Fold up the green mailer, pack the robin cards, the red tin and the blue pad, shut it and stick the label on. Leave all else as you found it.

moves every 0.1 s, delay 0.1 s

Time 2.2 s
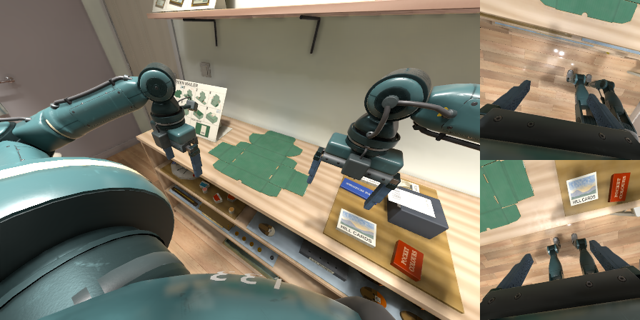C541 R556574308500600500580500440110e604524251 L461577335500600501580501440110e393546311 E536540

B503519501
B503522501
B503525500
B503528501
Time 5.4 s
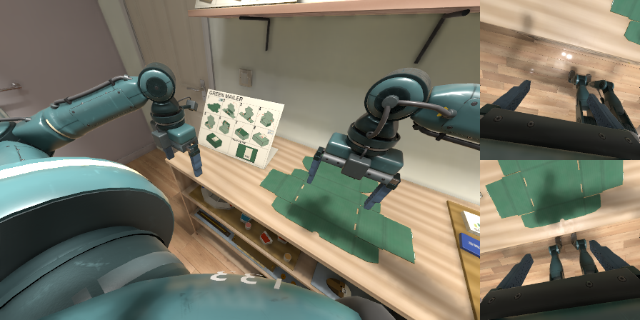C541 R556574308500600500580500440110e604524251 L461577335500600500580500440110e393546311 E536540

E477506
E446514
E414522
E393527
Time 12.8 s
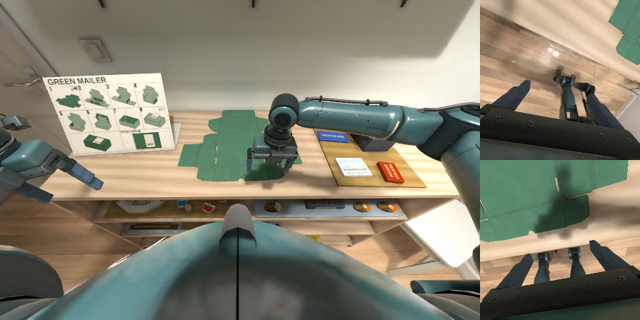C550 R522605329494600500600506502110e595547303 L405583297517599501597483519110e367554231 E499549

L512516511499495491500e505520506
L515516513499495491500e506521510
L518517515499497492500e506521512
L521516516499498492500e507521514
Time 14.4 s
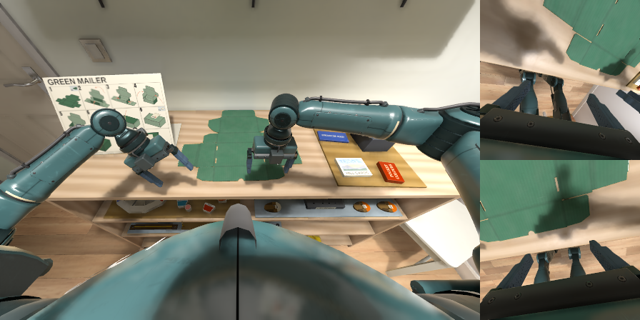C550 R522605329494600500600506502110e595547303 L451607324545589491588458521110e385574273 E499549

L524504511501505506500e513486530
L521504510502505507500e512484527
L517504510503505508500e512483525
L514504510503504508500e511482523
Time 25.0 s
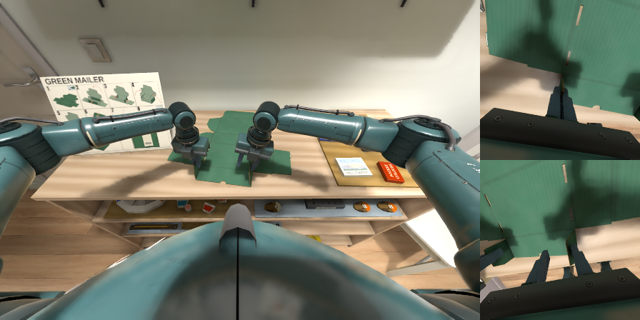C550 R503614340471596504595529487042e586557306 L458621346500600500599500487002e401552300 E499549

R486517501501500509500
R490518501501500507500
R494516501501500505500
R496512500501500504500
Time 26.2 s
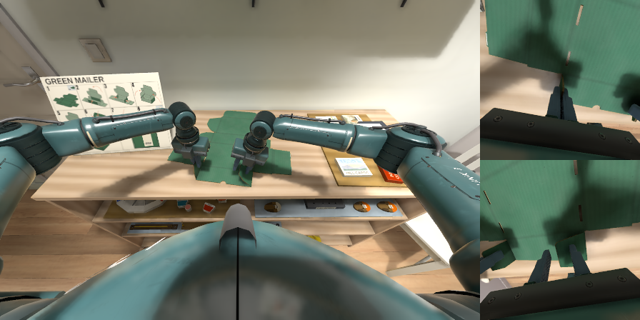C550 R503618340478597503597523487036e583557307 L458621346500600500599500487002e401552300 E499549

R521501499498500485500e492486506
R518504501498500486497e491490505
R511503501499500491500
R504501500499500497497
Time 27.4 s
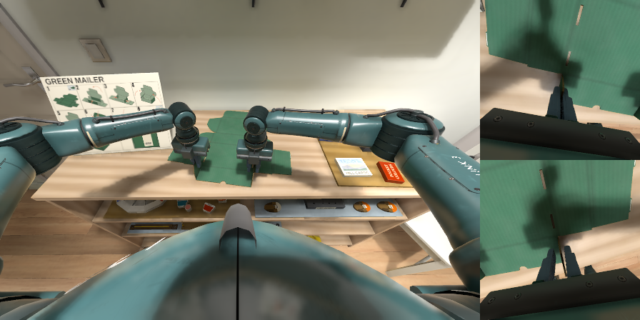C550 R512619340500600500599500487018e579553309 L458621346500600500599500487002e401552300 E499549

hold
hold
R499500498500501500497 L500500500500502500500
R498500496500502500500 L501500500500503500500
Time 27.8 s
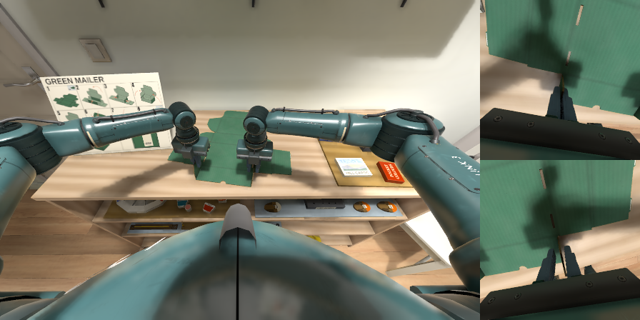C550 R512619340500600500599500486015e579553309 L458621346500600500599500487002e402552300 E499549

R498500496500502500497
L500500500
R500500500500500500497
hold
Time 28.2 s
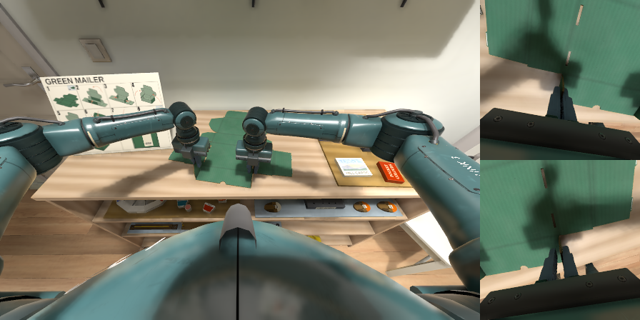C550 R511619339500600500599500484009e579553309 L458621346500600500599500484002e402552300 E499549

R500500500500500500497
hold
hold
R500500499 L501499499
R505496495500498500500 L505495492500499501500e500495501
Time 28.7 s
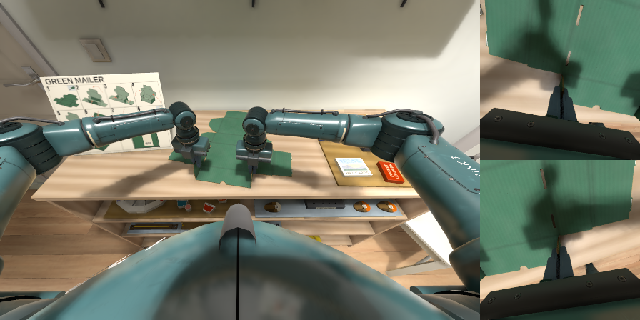C550 R511619339500600500599500484003e579553309 L458621346500600500599500484002e402552300 E499549

R511493489500496500500 L510492483500497501500e498493500
R517494483500494501500 L516494474500495500500
R521498479500493500500 L520498467500494500500
R523500478500492500500 L521500465500493500500
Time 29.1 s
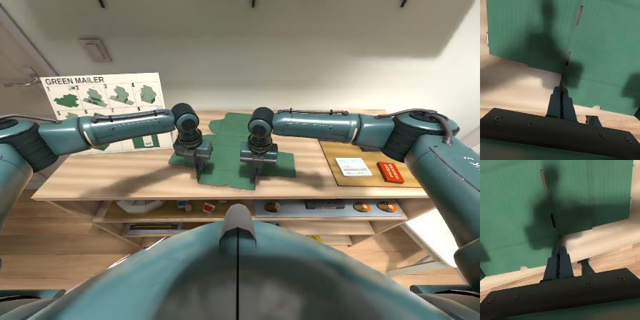C550 R517617333500600500599500490003e588552306 L463619338499600500600501491002e401552300 E499549

R522500479500493500500 L521501466500494499500
R517504483500494500500 L516504473500495499500
R511507488499496500515 L511507482500497500516
R506505494499498500500 L506505491
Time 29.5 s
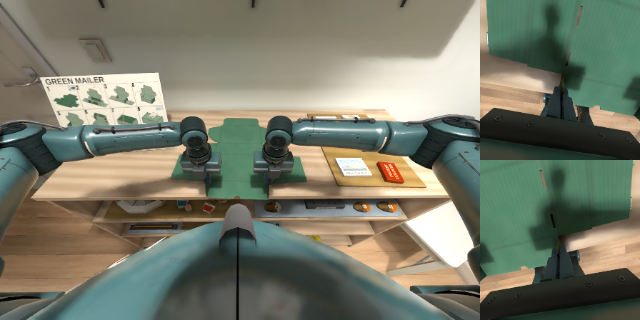C550 R525618325500600501600500499003e596553302 L471620325500600501600500500002e403554300 E499549

hold
hold
hold
hold
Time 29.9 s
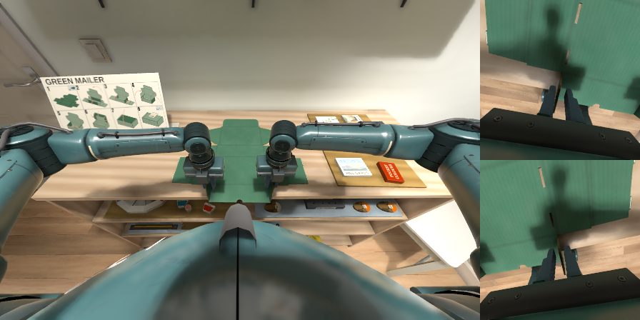C550 R526619324500600500600500500018e597553301 L473621323500600500600500500018e403555300 E499549

R499484503500501500540 L499483505499501500540
R499470509500501500540 L499469511499502499540e498482503
R500477523500501501540e497486505 L498475525500501498540e502484504
R502493538500501502538 L498491539500500497540
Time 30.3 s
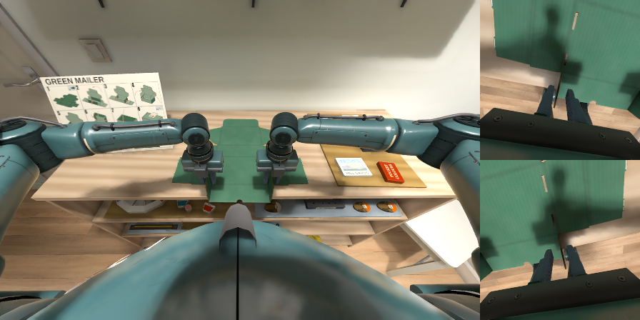C550 R526612326499600500600501499032e597550302 L472614326500600500600500499028e403551301 E499549

R503501546500500503500 L498500546499500497533
R505504546500500503500 L497504547499500497500
R508509544500500502500 L495508545
R510514542500500501500 L492513544501501499500
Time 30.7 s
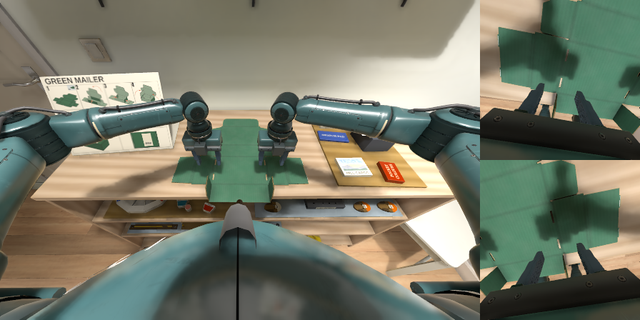C550 R527611344496600500600504498068e593549304 L471612344505600499600495499064e407550304 E499550

R512518541 L490517543
R514520541e480506507 L488520542e522506508
R514521540e476507508 L487521541e527506508
R513520537e473508507 L488520539e531507508
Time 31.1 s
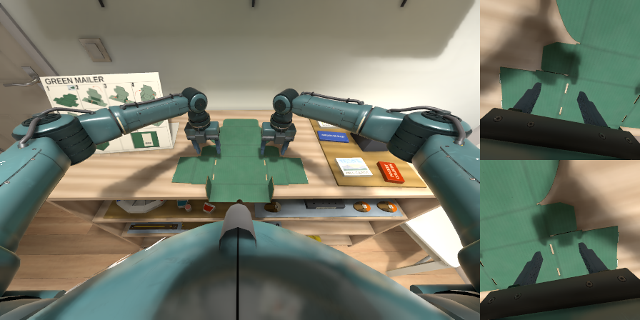C550 R533618362495600499600505498070e585552307 L466619363506600499600494498070e416553307 E499549

R508513523 L493513524
L498505508
R500500500 L500500501501500500500
R500500500500500500500
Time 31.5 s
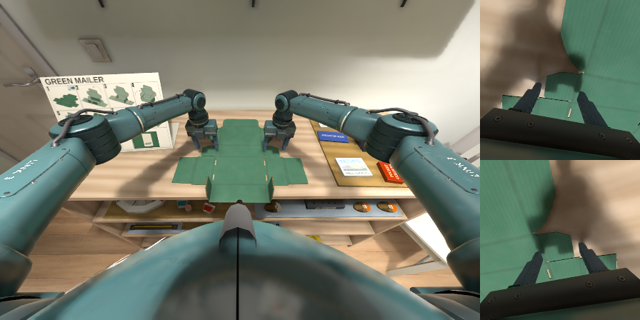C550 R536624372495600500600505498070e578554309 L462625373506600499600494498070e425555309 E499550

hold
hold
R498509500 L500510499
R496516501 L502518498501499500500
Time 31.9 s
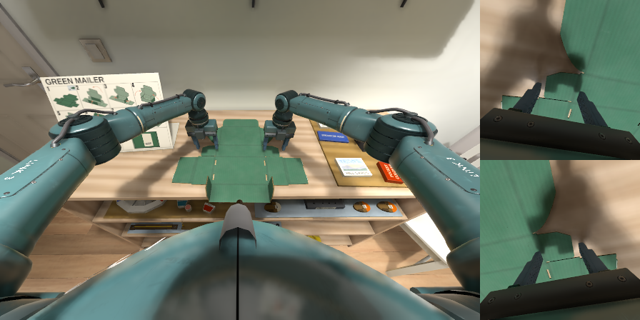C550 R536624372495600500600505498070e577555309 L462625373506600499600494498070e425556309 E499550

R491513501501500500500 L508514499
R487504501 L513504500
R489502500 L512502500
R491501500 L511500499
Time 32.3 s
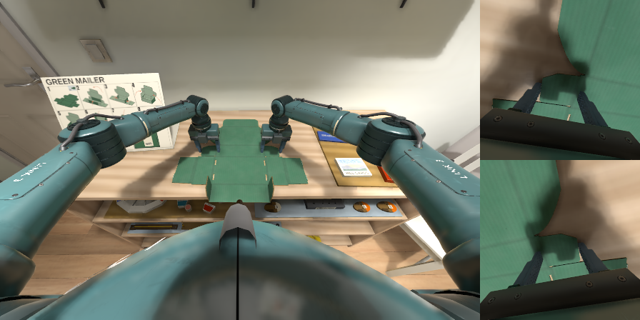C550 R534628373495600501600505498070e574557310 L464630373505600500600495499071e427558309 E499549

R491497500 L510496499
R490492499 L511490499
R489485499 L512484499
R487480499500499503500 L514481499
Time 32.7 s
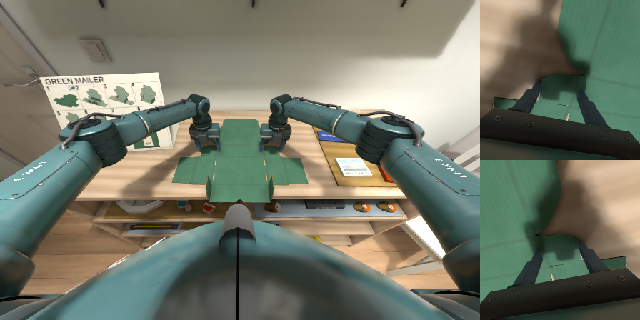C550 R534626373497600500600503498071e574555310 L464627373503600500600497500072e427556309 E499550

R484480500 L517481499
R482482500500499503489 L519482499500501497488
R482485500 L519485499
R483489500500499504479 L518489499500501496479
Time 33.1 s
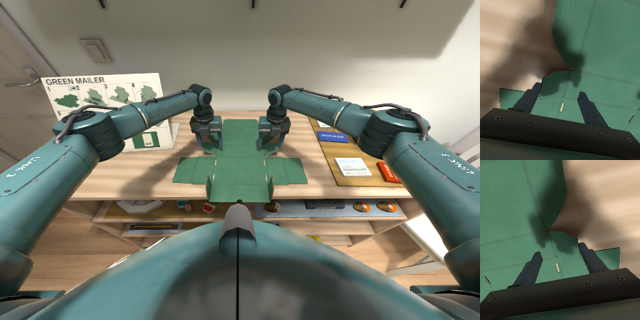C550 R531618373496600501600504498071e574552311 L468619373504600500600496500070e428553311 E499549

R481493500500499507500 L519494499499502493500
R481498500499499509489 L519499499499501491490
R482503500499499512500 L518503499499501488500e496504499
R482508500500499514500e507508497 L517508499499501486500
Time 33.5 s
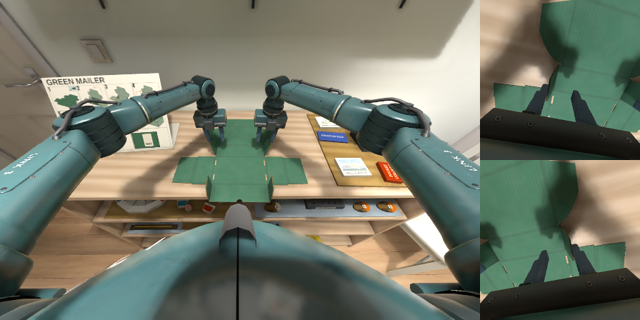C550 R525612373490600501599510498042e572551312 L474613374510599501599490499042e429551312 E499549

R483514500500499514500 L516513499499500486500
R484519500499499513500 L516519499498500487500
R488525500498500510500 L513524499498500490500
R492528500499500507500 L509528499498500493500
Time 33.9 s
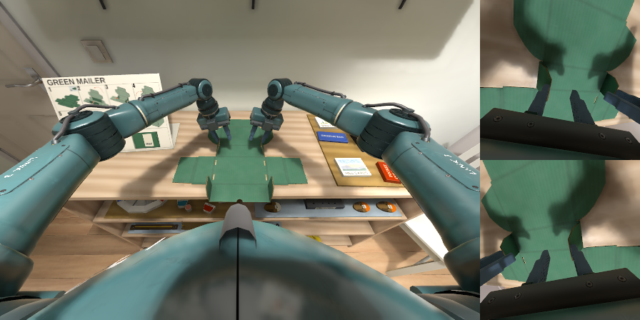C550 R516612374470596502596530499041e574554312 L482613374530595501595470498041e428554311 E499549

R498531500499500505500 L503530499498500494500
R494521501499500507500 L507520501499500493500
R493510499500500506500 L507510499500500495500
R495509499 L505510499500500497500
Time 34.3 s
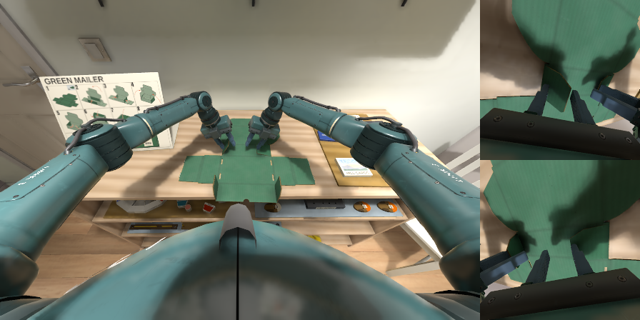C550 R512621373460591501591540499042e572561309 L486623373540592500592460499042e430561309 E499550

R498508500500500501500 L502509500
R499505500 L500505500
R500498500500500497500 L499498500500500504500
R501490500500500493500 L497490500500500508500
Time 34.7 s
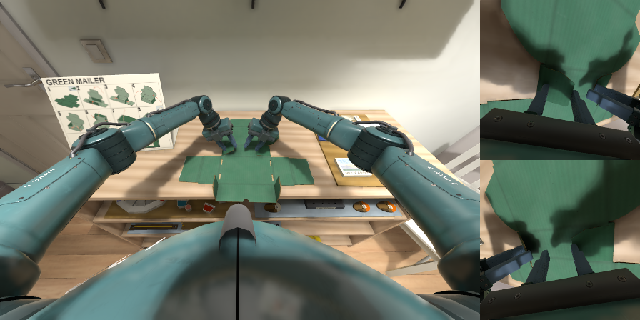C550 R512623373458591501591542499042e572562309 L487625373542591500591458499042e430562309 E499549

R506480500500500489500 L493480500500500511500
R512475500500500487500 L489475500500500513500
R517475500500500486500 L484475500501500514500
R519477500500500487500e501477505 L481477501501500513500
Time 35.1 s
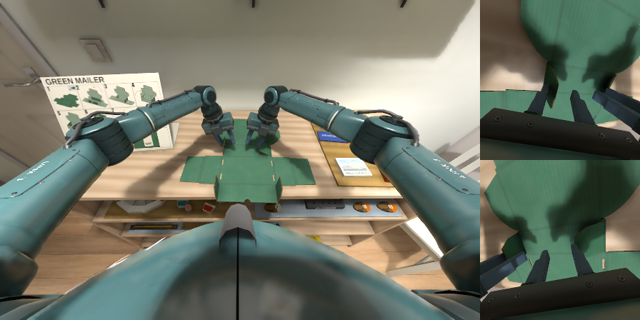C550 R514615373472596501596528499042e571555311 L484617373527596500596473499042e431556310 E499549

R512485500500500492500 L487485501500500508500e499486502
R504495500 L496495500e500492501
hold
L500501500
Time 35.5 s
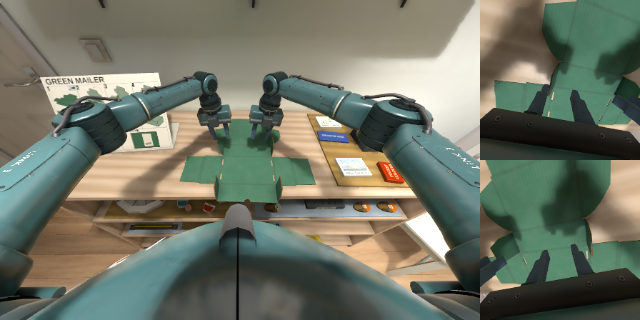C550 R519609373485599501599516499042e572549312 L479610373515599500599485499042e430549311 E499549

hold
R500500500
hold
R500503497 L499501500
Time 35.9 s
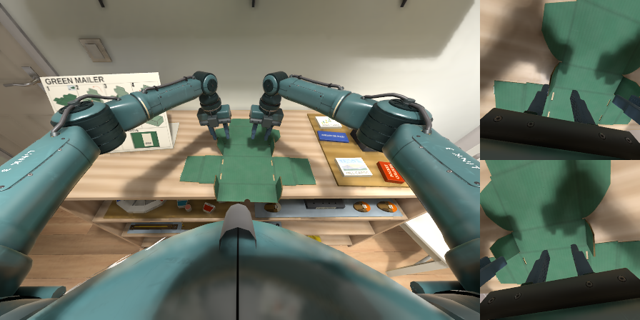C550 R519609373484599501599516499042e572549312 L479610373516599500599484499042e430549311 E499549

R501513483500501503500 L496503502500502502500
R503523470500501505500 L493505503500503504500
R506528466500501506500 L496511502
R507529469499501506500 L500515500500500502500
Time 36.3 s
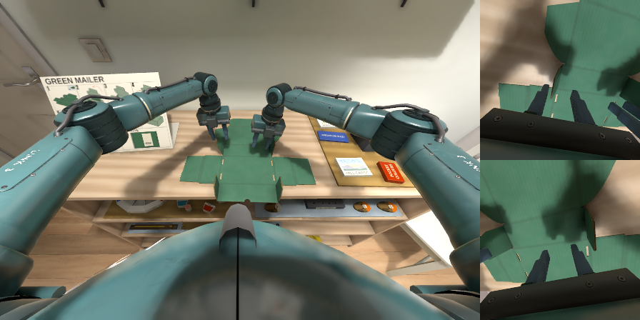C550 R520615364480598501598520498042e579552309 L477612374512599500599488496042e431549311 E499549

R506527480499500505500 L502511500
R504522490 L504503500
R502512496500500501500 L504501500
L505501500
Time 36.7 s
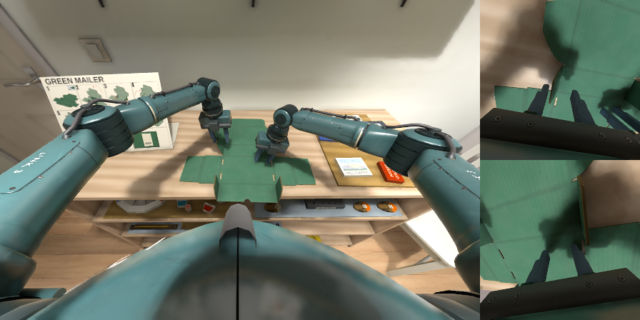C550 R522625357474597501597526497042e588559304 L478616374511599499599489497042e433551311 E499550

L510499500500500497500
L515498500500500494500
L517499499500500491500
L517501499499500489500
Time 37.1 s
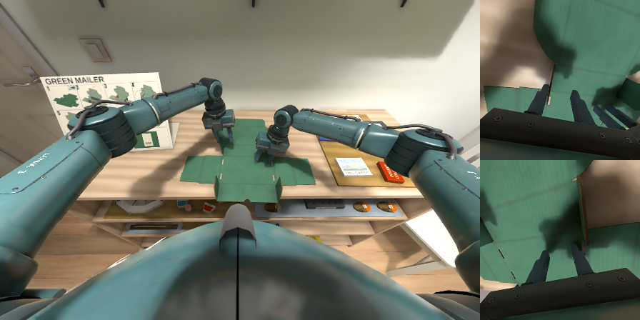C550 R522625357474597501597526497042e589560304 L484615374519598500598481497042e434553311 E499549

L516504500499500489500
L515507500500500491500
L514510499500501492500
L512512500500501492500
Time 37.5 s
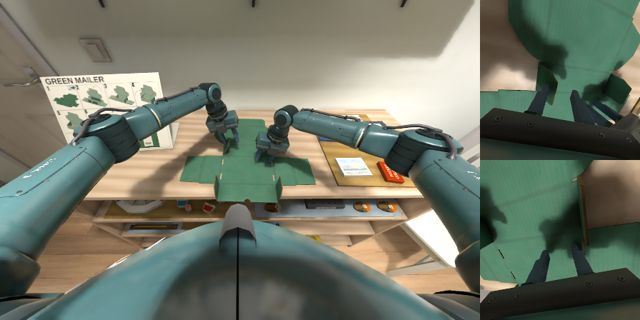C550 R522625357474597501597526497042e589560304 L490617373531595499595469497042e435556311 E499549

L510514500499500493500
L508514500499500494500
L506514500500500495500
L504512500500500497500
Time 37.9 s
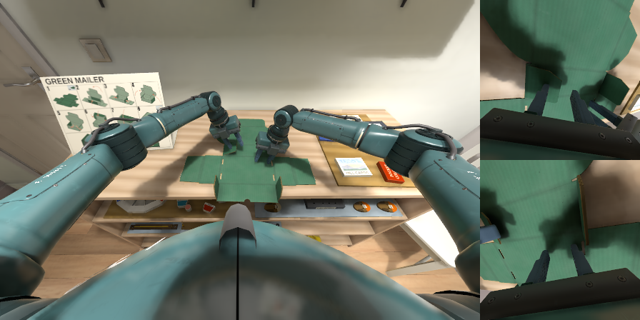C550 R522625357474597501597526497042e589560304 L494624373541591499591459496042e437561309 E499549

hold
L501500500
L500494500500499504500
R500500499500499499500 L497485501500499508500
